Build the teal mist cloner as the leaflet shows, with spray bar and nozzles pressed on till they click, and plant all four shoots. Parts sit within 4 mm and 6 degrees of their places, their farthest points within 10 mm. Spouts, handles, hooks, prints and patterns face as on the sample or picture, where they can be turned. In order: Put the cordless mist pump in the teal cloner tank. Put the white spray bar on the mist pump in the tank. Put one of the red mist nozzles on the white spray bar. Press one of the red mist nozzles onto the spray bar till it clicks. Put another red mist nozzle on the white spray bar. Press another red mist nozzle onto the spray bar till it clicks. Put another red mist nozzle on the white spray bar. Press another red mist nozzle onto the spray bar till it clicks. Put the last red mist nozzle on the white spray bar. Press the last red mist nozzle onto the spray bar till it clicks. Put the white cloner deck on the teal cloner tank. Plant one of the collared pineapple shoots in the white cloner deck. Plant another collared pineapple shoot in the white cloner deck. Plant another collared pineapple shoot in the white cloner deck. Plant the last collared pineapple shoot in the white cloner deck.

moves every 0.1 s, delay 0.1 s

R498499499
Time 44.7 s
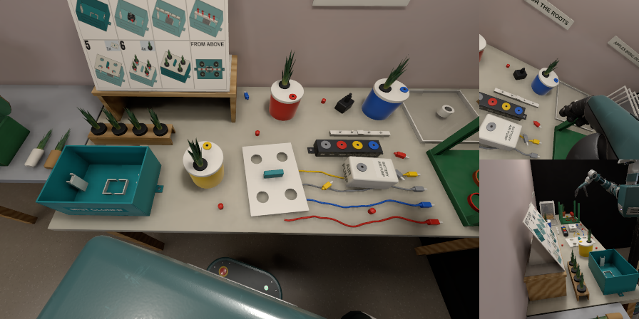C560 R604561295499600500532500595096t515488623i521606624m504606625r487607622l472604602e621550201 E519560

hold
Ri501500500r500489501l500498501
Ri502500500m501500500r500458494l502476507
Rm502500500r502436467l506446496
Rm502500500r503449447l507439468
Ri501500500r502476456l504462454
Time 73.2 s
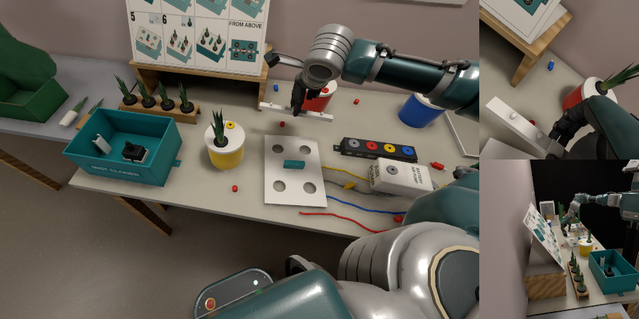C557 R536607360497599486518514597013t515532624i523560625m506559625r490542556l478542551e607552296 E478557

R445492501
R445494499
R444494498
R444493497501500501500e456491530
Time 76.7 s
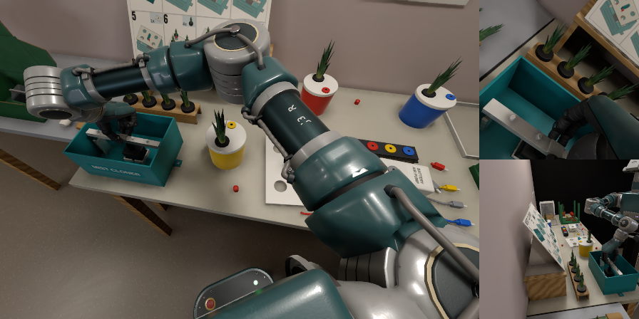C557 R419613340496599487518513598013t515531624i524560625m507559625r490543556l478542551e500550325 E478557

R499509501500500495500e490511496
R499509500500500497500
R501509500t501511497
R501508499e498515499
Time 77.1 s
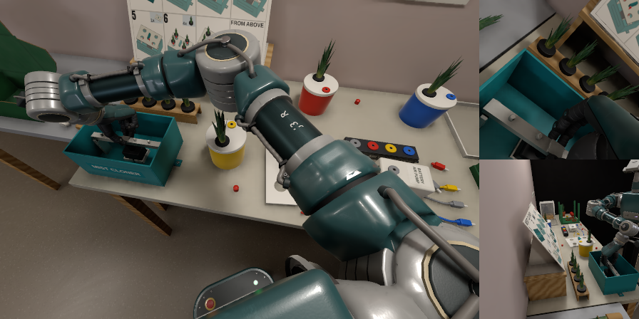C557 R420617341502599487519513597013t515531624i524560625m507559625r490543556l478542551e497553323 E478557

R500506499
hold
R500502499
hold
Rt502517494i499494498m499492496l500500501
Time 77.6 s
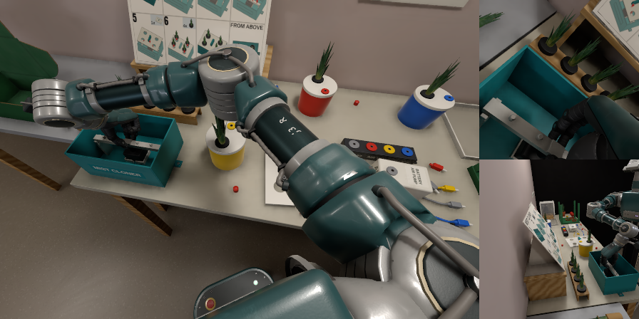C557 R419620341502599487518512598013t515531624i524559625m507559625r490543556l478542551e497558323 E478557

R500506499t504532486i498486495m498484492r500500501
R500511499t507546473i496478490m498477486e499512499
R501514499t508547471m499477486e499516499
R501518499t508548470i495478490m500477487r500500499e499518498
R501521499i495477489m499478488l501500499
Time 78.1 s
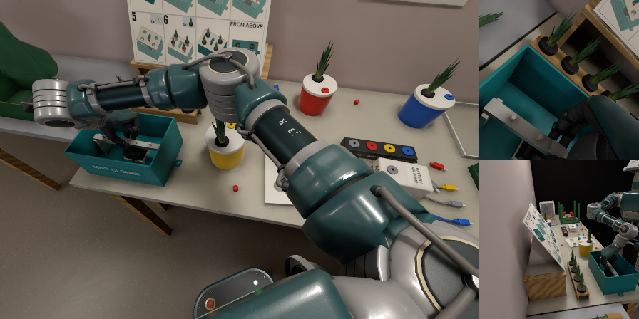C557 R419620342502599488518512598010t515532624i524557624m505557623r490543557l478542552e497560324 E478557

R501524498
R500524497
hold
hold
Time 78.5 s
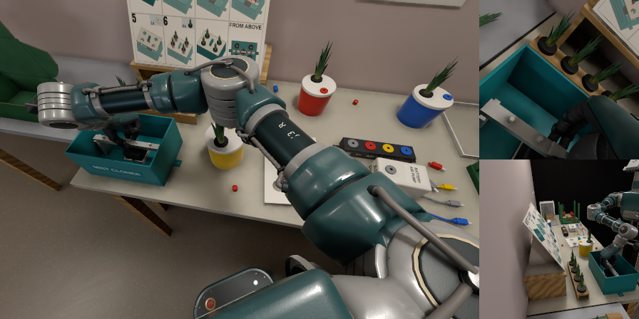C557 R418621343501599489519511598010t515529624i523553623m506554621r490543556l478542551e496562324 E478557

R500510495
R499500494t505543480i497486493m499486494
R499499495499499499500t501515496i499494498m500494497
R500499495500498500500t500499500i499499499m500499498
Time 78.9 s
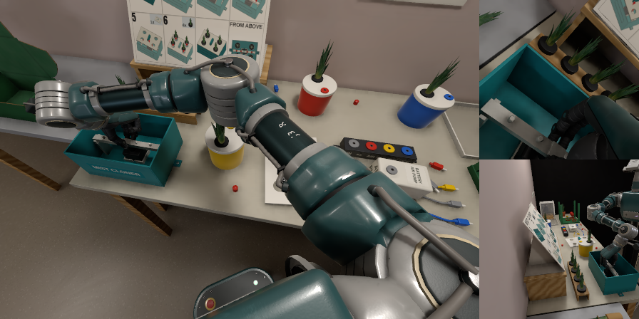C557 R419620342502599488519512597010t515529624i524554623m506555622r490543556l478542551e497562323 E478557

R500500495500498500500t500498500i499500500m499500499
Rt500498499i499501499m499501499
Rt500498500i500501500m500502500
R500498496t500496500i500503500m500503500
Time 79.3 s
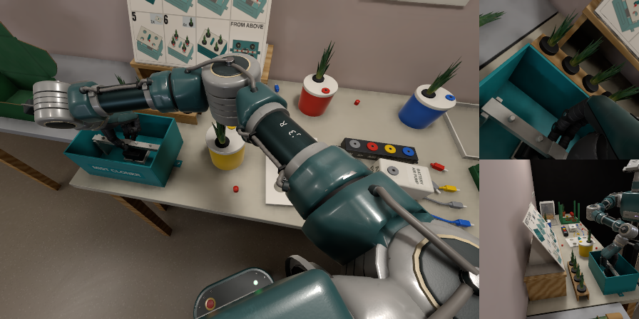C557 R420620341503599488517512598015t515526624i524556624m506556622r490543556l478542551e498561323 E478557

R500489497t500497500i500502500m500503500
R500478498
R503463499500499500500i499500499e504479504
R507453500500498500500r500500501l500500501e507472505
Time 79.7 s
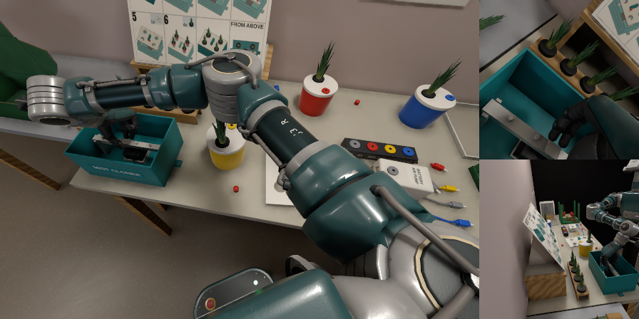C557 R420616340503599487517512598022t515523624i524560624m506560622r490543556l478542551e498559323 E478557

R514448502501497500500t500502500i500503501m500502502r500500503l500498504
R520448503501497501500t500504500i500504502m500503503r500499503l500499503
R529454504501497500500i500504502m500504503r500498506l501498505e531471510
R536458506501496500500t500503500i500503501r500499504l500500503e536465509
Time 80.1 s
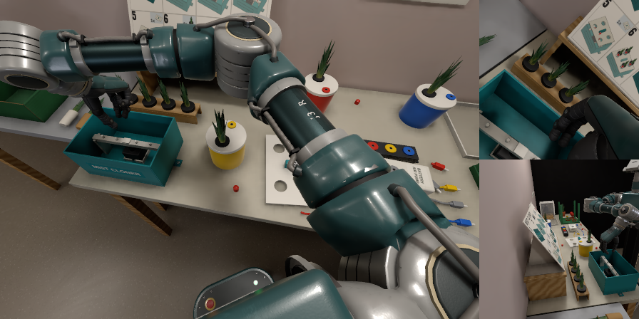C557 R425594341503599489513511598022t515525624i524562624m506562623r490542559l478540554e505547327 E478557

R542465507501496500500t500502500m500502501r500500504l500500503e545467508
R547471507501497500500r500500502l500500502e549473506
R550477508501497500500m500501500r500500502e551480504
R551482508501497500500r500500502l501500501e554491503
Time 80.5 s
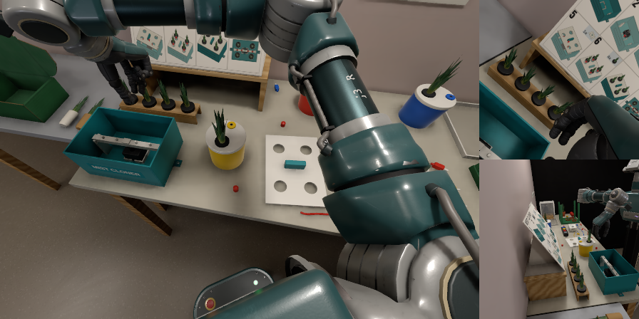C557 R443579345503600491508509599022t515528624i524565625m506565625r490541563l478540557e523533330 E478557

R553487509500497500500r500500502l501500501e555498501
R553490509500497500500r500499501e555500497
R553494509501497500500r500499501
R554496509501497500500l500499501
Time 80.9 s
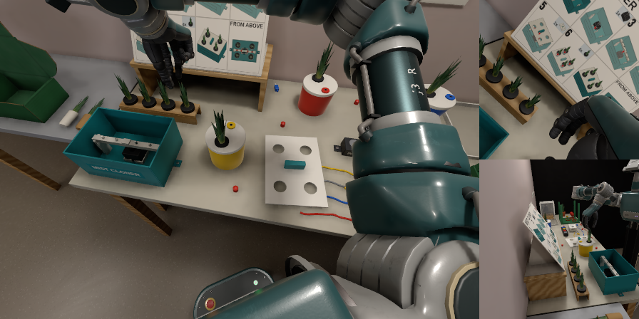C557 R465573349502600491503508600022t515528624i524565625m506565625r490541566l479540559e547531330 E478557

R554497509501498500500
R554500509501498499500
R554502509501497499500e552510479
R554503509e552511475
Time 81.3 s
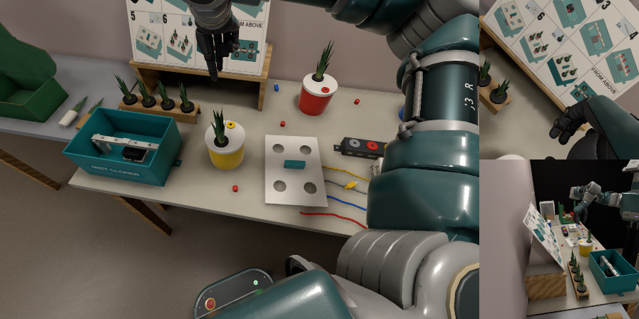C557 R489572354503600493500507600022t515528624i524565625m506565625r490540566l479539560e570534325 E478557

R554504508501498500500e549514472
R554506509501498500500e546520470
R554506509501498500500e541519468
R553506509500498500500
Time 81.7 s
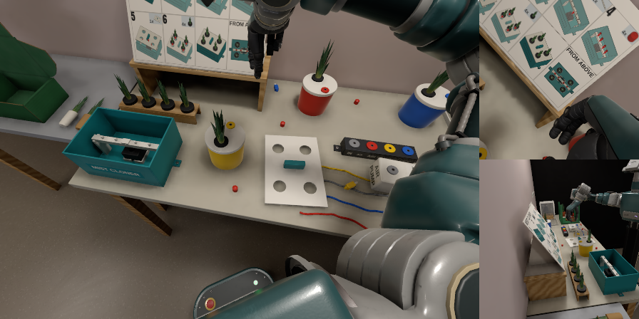C557 R512574358503600494496506600022t515528624i524565625m506565625r490540566l479539560e591541313 E478557

R553506510500498500500
R553507511501498500500
R553507511501497500500
R553506512501497500500
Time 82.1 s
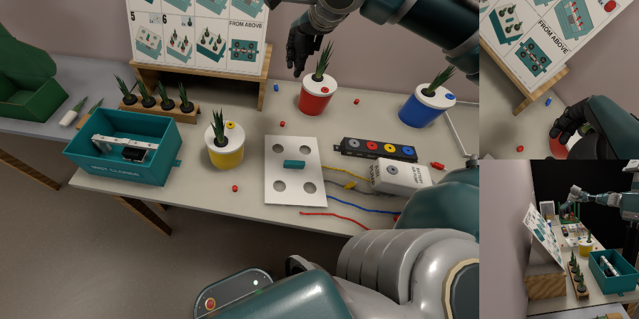C557 R535577363502600495493505600022t515528624i524565625m506565625r490540566l479539560e605547298 E478557

R553507513501498500500
R552507515501498500500
R552506517501498500500
R551506518501498500500
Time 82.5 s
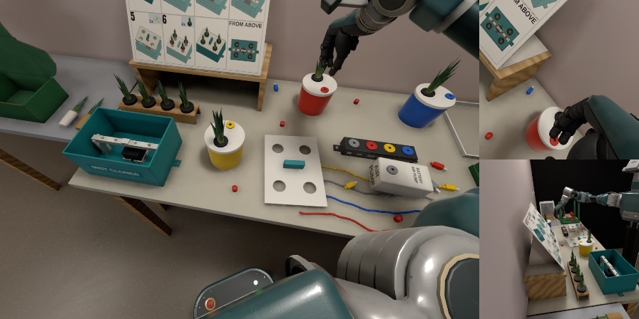C557 R558580370502600496489505599022t515528624i524565625m506565625r490540566l479539560e613551286 E478557

R550506520501498500500
R549507523501498500500
R546508527501498500500
R543510529501498500500
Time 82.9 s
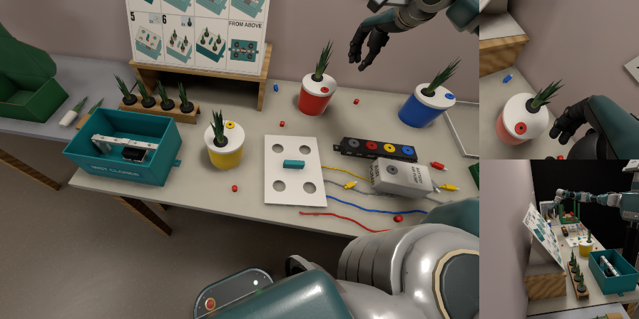C557 R580583380502600496486504599022t515528624i524565625m506565625r490540566l479539560e615552282 E478557

R541516529502497500500
R538524527502497500500
R533533523501497500500
R527540520501497500500e489501519
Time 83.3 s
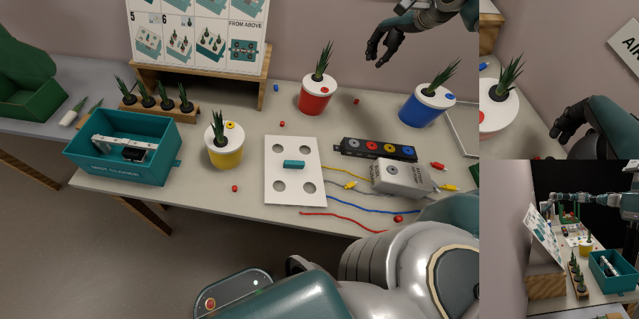C557 R599591392501600498482503598022t515528624i524565625m506565625r490540566l479539560e612552288 E478557

R520547515502497500500
R514550510502498500500
R509551505501498500500
R505547503501498500500
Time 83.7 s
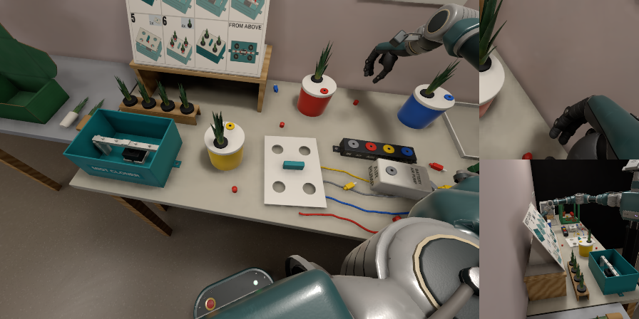C557 R609611400500600499478501598022t515528624i524565625m506565625r490540566l479539560e607555295 E478557

R502537500e492511512
R500524499501499500500e493506509
R499509499
hold
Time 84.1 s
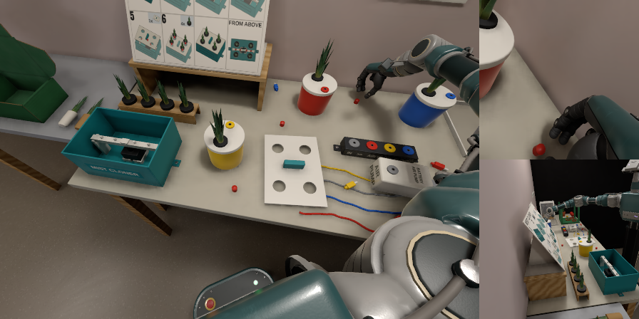C558 R611627401500600500476500597022t515528624i524565625m506565625r490540566l479539560e604557299 E478557

hold
hold
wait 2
R497498497
hold
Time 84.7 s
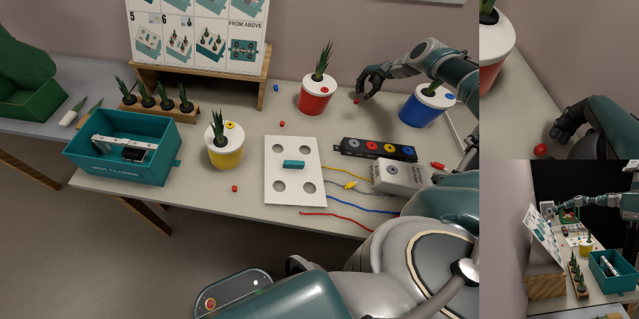C557 R610628401500600500475500597022t515528624i524565625m506565625r490540566l479539560e604558300 E478557

R498498497
hold
hold
R497507499
R496515500
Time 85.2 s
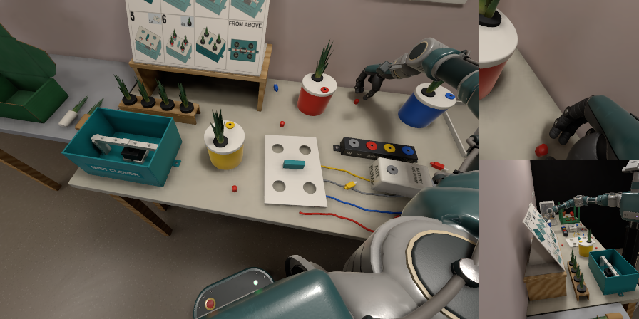C557 R610628401500600500475500597022t515528624i524565625m506565625r490540566l479539560e604557299 E478557

R497517500
R498514499t500502500i500498500m500498500
R499508498t500505500i500496500m500496500
R498502498i500495500m500496500
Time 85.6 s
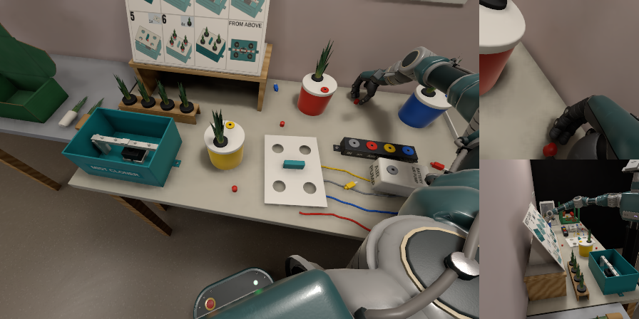C557 R609635401500600500475500597021t515528624i524564625m506565625r490540566l479539560e603560301 E478557

Rt500504500i500495500m500496500
R498499498t500504500i500495500m500496500
R499499498i500496500m500496500
Rt500501500i500499500m501500500
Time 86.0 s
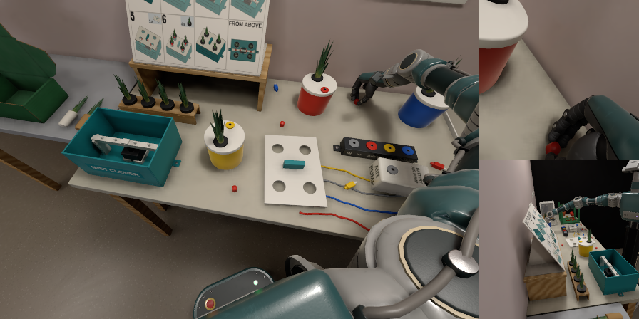C557 R609636401500600500475500597011t515533624i524559626m506560625r490540566l479539560e602561301 E478557

R499497498t500503499i500499499m500500499r500500498l500501498
R498488498r500500497l501500498
R498476498t500506498i499497499m500497499l501500497
R497461496t500505499r500500497l501500498
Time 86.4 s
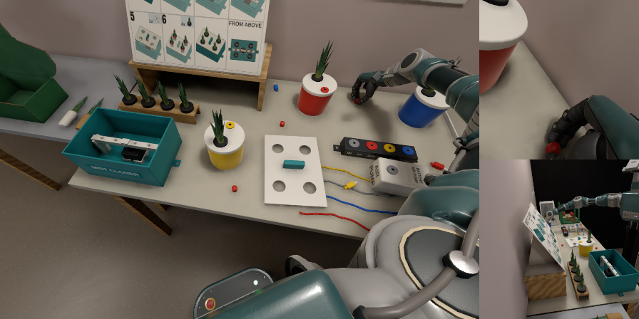C557 R609634401500600500475500597010t515534624i524558625m506560625r490540565l479539558e603560301 E478557

R494451494l500501498
R489446491r500501498
R483446488t501505499l500501499
R475451483
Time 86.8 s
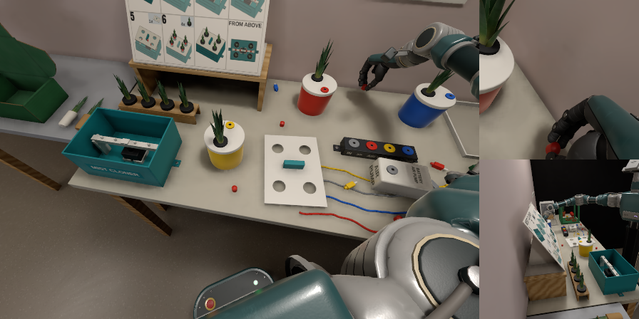C557 R607615400500600500475500597010t515534624i523558625m507559625r490540562l479540556e607554295 E478557

R468458478
R461469473
R456479470
R453489469
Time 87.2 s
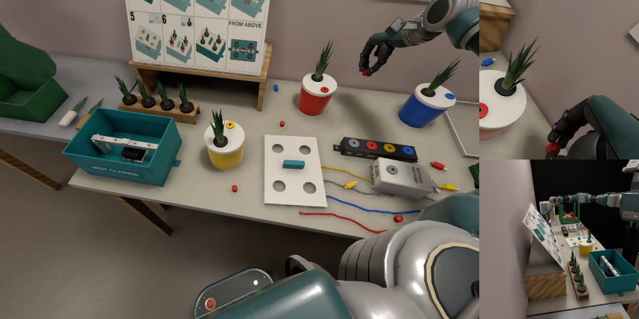C557 R594597391501600500476500597009t515534625i523558625m507559625r490541561l479540555e613552286 E478557

R451495470
R449499472
R448501475
R446501478
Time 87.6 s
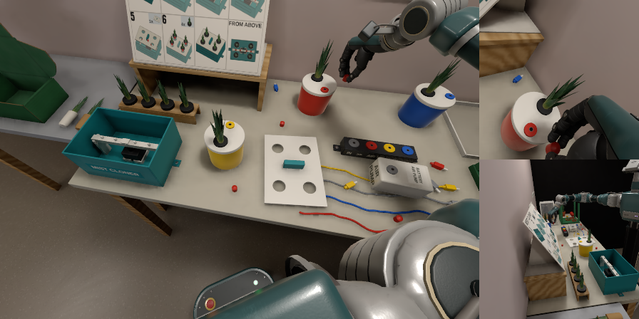C557 R573594379500600500475500597009t515534625i523558625m507559625r490541561l479540555e615552280 E478557

R445501480
R445501482
R444501484
R444501485
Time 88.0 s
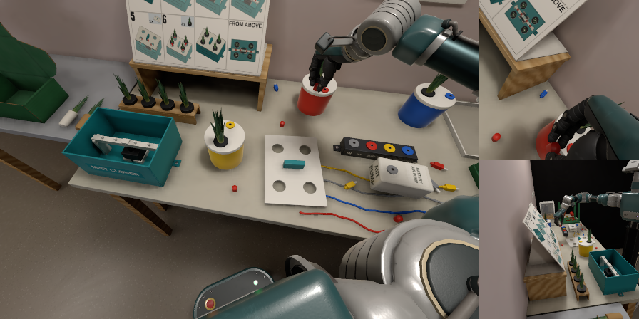C557 R550595370500600500475500597009t515534625i523558625m507559625r490541561l479540555e613552285 E478557

R444501486
R444501487
R444501487
R443500488
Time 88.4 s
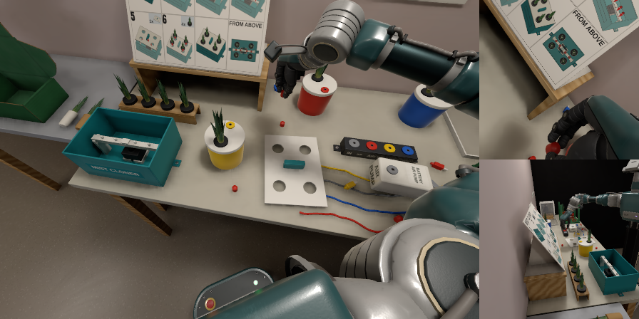C557 R526596365500600500475500597009t515534625i523558625m507559625r490541561l479540555e605553299 E478557

R443500488
R443501489
R444501489500500501500
R443501489
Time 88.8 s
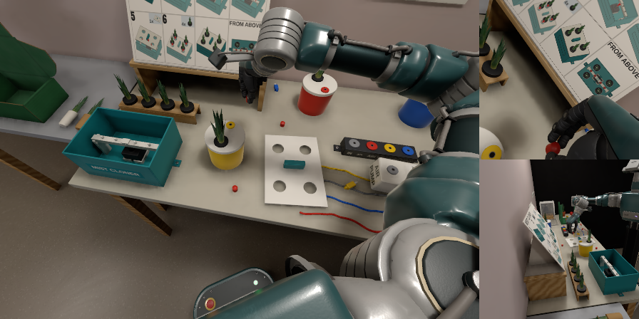C557 R502596360500600500475500597009t515534625i523558625m507559625r490541561l479540555e590555315 E478557

R443501490
R443501490501500500500
R444501489
R444501489
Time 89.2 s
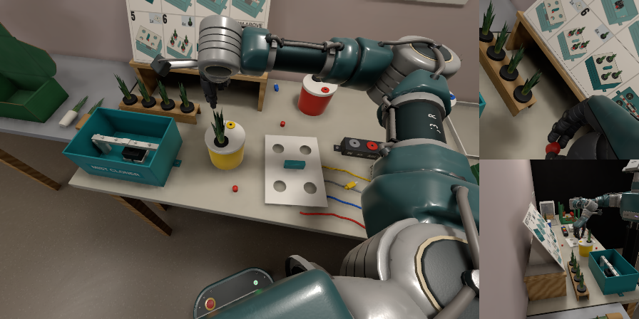C557 R478597356499600500475500597009t515534625i523558625m507559625r490541561l479540555e568557327 E478557

R444501490
R443501489
R443501489
R444501489
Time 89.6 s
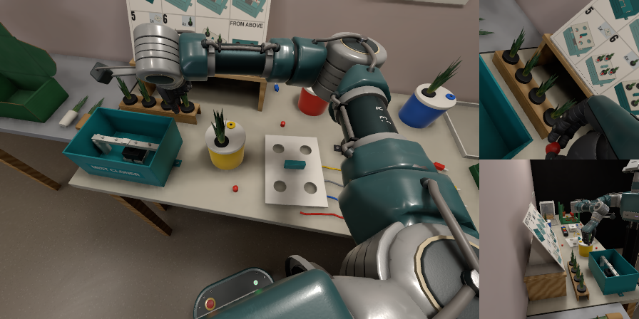C557 R454597352500600500475499597009t515534625i523558625m507559625r490541561l479540555e544558333 E478557

R444501490
R444501490
R444502489
R444504489500500501500
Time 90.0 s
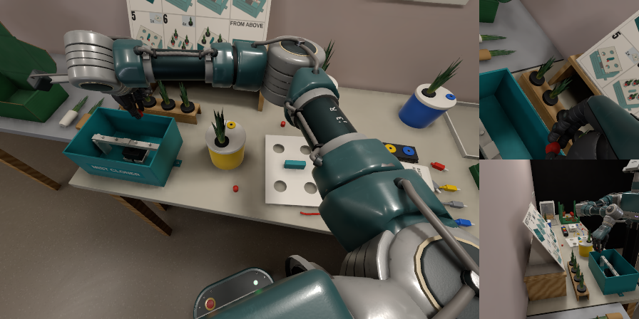C557 R430598348500600501475499597009t515534625i523558625m507559625r490541561l479540555e520559331 E478557

R445508490
R452515491
R462522492
R478524495e477478489
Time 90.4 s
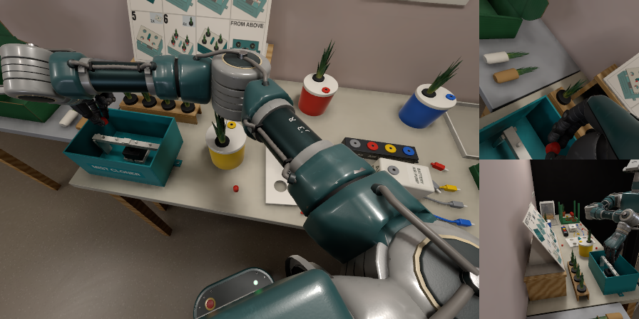C557 R407602344500600500475500597009t515534625i523558625m507559625r490541561l479540555e498560323 E478557

R492520498e492482497
R500510502
hold
R501498500500500500500
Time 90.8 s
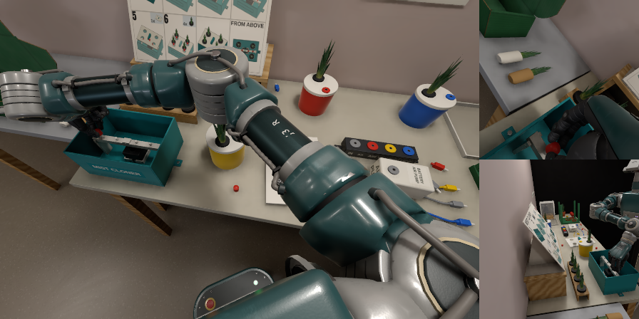C557 R401610343499600501475499597009t515534625i523558625m507559625r490541561l479540555e493557320 E478557

hold
hold
R501503499
R502506498
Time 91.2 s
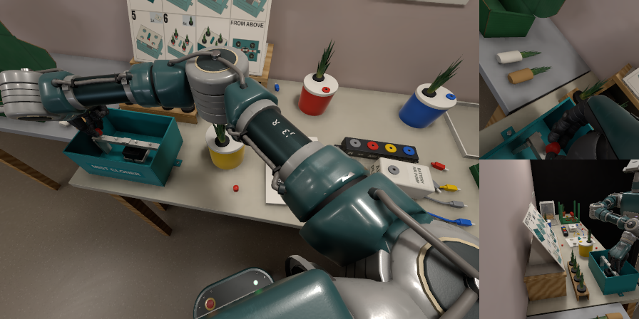C557 R401610343499600500475499597009t515534625i523558625m507559625r490541561l479540555e493557320 E478557

R502507498
R501505498
hold
hold
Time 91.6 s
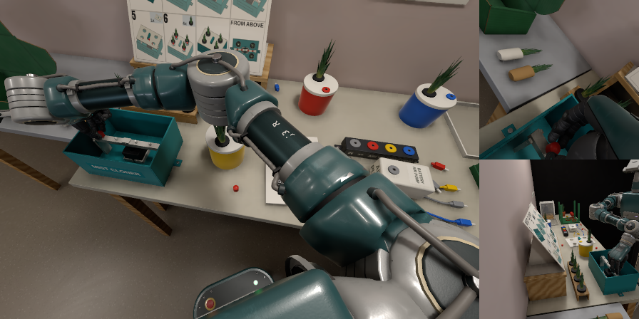C557 R402613343499600501475499597009t515534625i523558625m507559625r490541561l479540555e493558320 E478557

hold
R500501499499499500500t501503499i500499500m500499500
Rt500499500i500499500m500499500
R501500499500499500500i500501500m500501500
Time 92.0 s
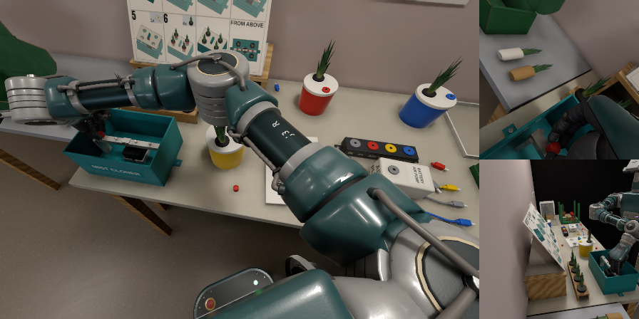C557 R402613342499600500475500597010t516534624i524558626m507559625r490541561l479540555e493559320 E478557

Rt500498500i500502500m500502500
Rt500498500i500503500m500503500
Rt500497500i500503500m500503500
Rt500497500i500504500m500503500r500500501l500500501
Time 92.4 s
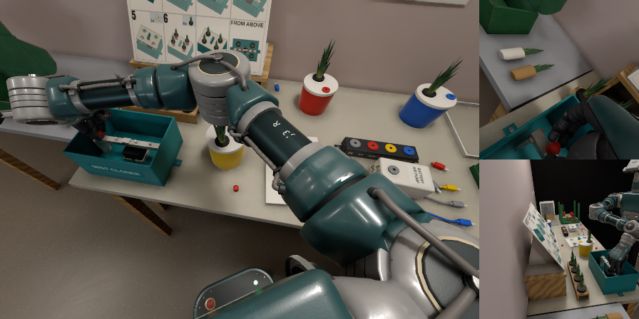C557 R402613342499600500474500597014t516532625i524560626m507561625r490541561l479540555e493559321 E478557

R500498499r500500502l500499502
R500494499l500499503
R500489499500501500500r500500502
R500488500r500500502l500500502
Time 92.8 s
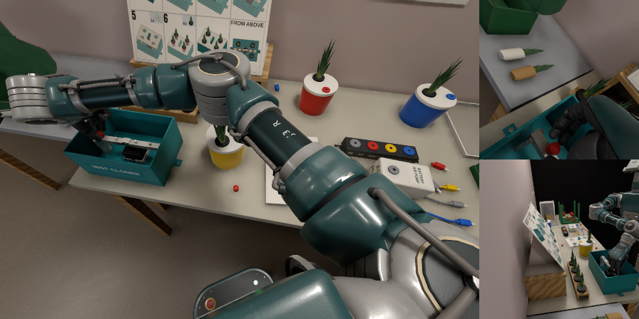C557 R402612342499600500474500597020t515529625i524564626m507564625r490541563l478539557e493558321 E478557

R500490501t500504500i500496500m500497500r500499503
R499494502t500506500i500494500m500495500
Ri500494500r500500501l501500501
R500500500500500499500t500505500i500494500m500495500
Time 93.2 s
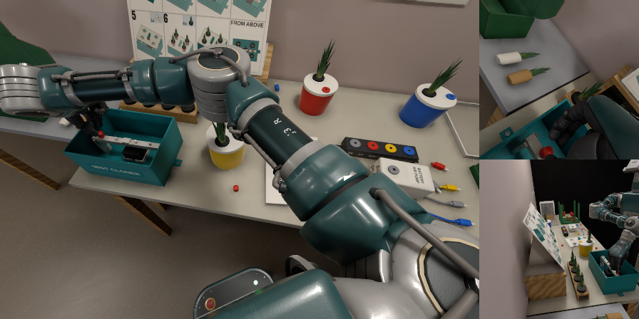C557 R402608343499600500475500597014t515532625i524561626m507561625r490540566l478539559e493556321 E478557

Rt500505500i500494500m500495500
R500500499t499505500i500493500m500495500
Rt499505500m500495500
Rt500505500m500495500
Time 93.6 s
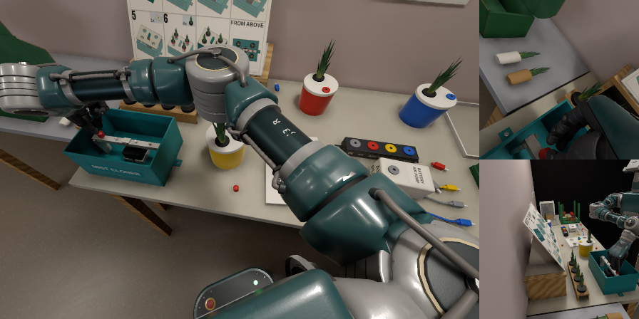C557 R402608343500600500475500597001t515538625i524554626m507555625r490540566l479539560e492556320 E478557

Rt501505498i499496498m499497499
Rt501510496i498494497m499495497r500500498l500500498
Rt501509497i499495498m499496498r500500497l500500497
Rt501504499i500498499m500498499
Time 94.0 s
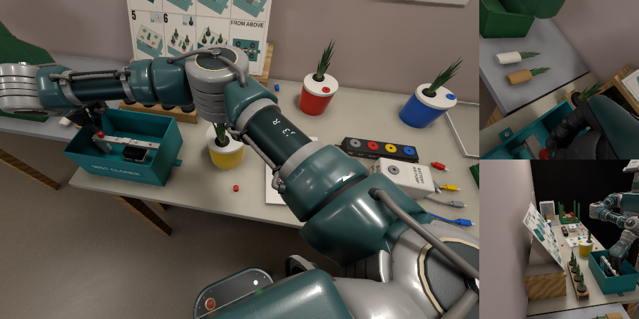C557 R401608343500600500475500597000t515542624i524550625m506551625r490540566l479539559e492556320 E478557

Rr500500497l500500498
R501500499r500500497l500500498
R502500500l500501498
R502500500r499501498
hold
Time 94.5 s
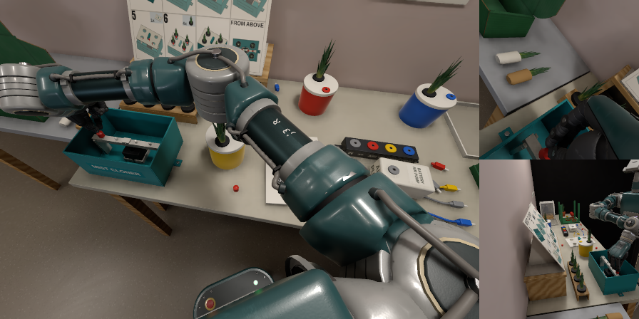C557 R402608344500600500475500597000t515542624i524550625m506551625r491540561l479540555e493557320 E478557

hold
R500502498
R499504498
R499504499
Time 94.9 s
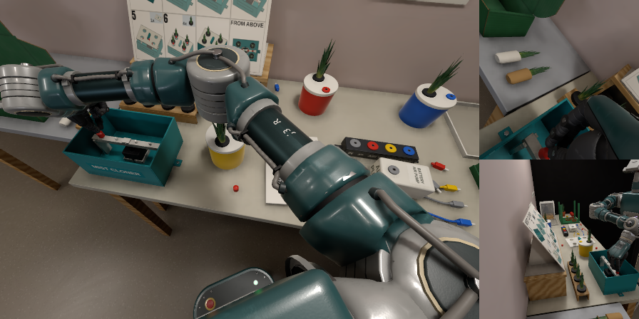C557 R402609343500600500475500597000t515542624i524550625m506551625r490541560l478541555e493557320 E478557

R499505500i499497500
R501514499i499496499
R502522498t501506498i498494498m500497499r500500501
R502521499t501507498
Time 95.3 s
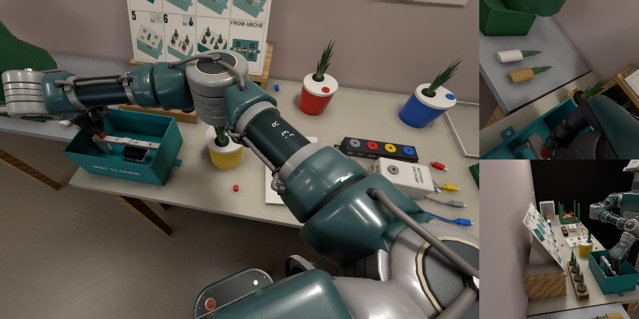C557 R401612344500600500475500597000t515542624i524550625m506551625r490541560l478541555e492558321 E478557

hold
hold
R501507500
R501496499e501494501
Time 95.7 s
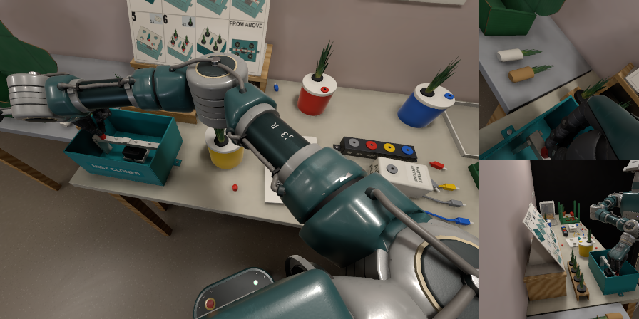C557 R401612344499600500475500597000t515543624i524550625m506552625r490541561l478541555e491560321 E478557

R503481494e504485503
R506466486i499497499
R510464475t501508497m499496498r500501500
R513471469t501509497i498496498r500501499
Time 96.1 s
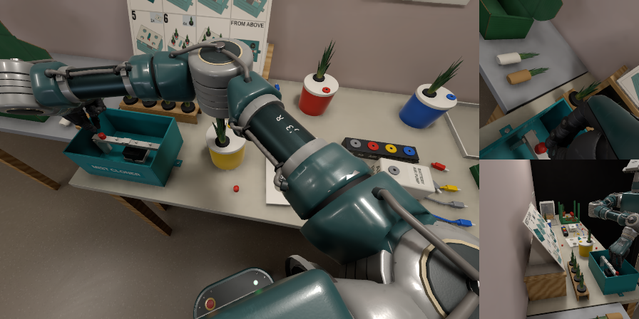C557 R403603340500600500475500597000t515543624i524550625m507551625r490541561l478541555e494554321 E478557

R511482472t501510497i498495498l500500499
R508490480500500500500t501511496i498494498m500495498r500500498
R504496490t502512495i498494497m500494497r500501498l500500498
R501499496t501503499i499497499m500498499r500501497l501501498
